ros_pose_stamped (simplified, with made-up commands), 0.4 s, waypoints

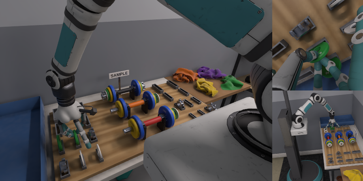R 531 324 83, 0 0 -100, -1 100 0, 7, tips 0 -10 146, 107 -35 135, 6 10 146, -6 10 146, -107 -35 135. Base. Camera -9 324 561, 76 -41 -50, -46 -89 1
pose: {position: {x: 0.5308, y: 0.3241, z: 0.0827}, orientation: {x: -0.003, y: 1.000, z: 0.001, w: 0.000}}
gripper: {position: 0.0068}
thumb: {thumb_x: 0.0000, thumb_y: -0.0103, thumb_z: 0.1457}
index: {index_x: 0.1066, index_y: -0.0346, index_z: 0.1348}
middle: {middle_x: 0.0060, middle_y: 0.0103, middle_z: 0.1459}
ring: {ring_x: -0.0061, ring_y: 0.0104, ring_z: 0.1455}
little: {little_x: -0.1066, little_y: -0.0346, little_z: 0.1348}
base: {forward: 0.0000, left: 0.0000, turn_left: 0.000}

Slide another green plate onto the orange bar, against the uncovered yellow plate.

pose: {position: {x: 0.5309, y: 0.3236, z: 0.0948}, orientation: {x: -0.003, y: 1.000, z: 0.001, w: 0.001}}
gripper: {position: 0.0161}
thumb: {thumb_x: 0.0000, thumb_y: 0.0188, thumb_z: 0.1222}
index: {index_x: 0.0985, index_y: -0.0319, index_z: 0.1403}
middle: {middle_x: -0.0086, middle_y: -0.0123, middle_z: 0.1262}
ring: {ring_x: 0.0084, ring_y: -0.0119, ring_z: 0.1264}
little: {little_x: -0.0997, little_y: -0.0323, little_z: 0.1404}
base: {forward: 0.0000, left: -0.0002, turn_left: -0.001}
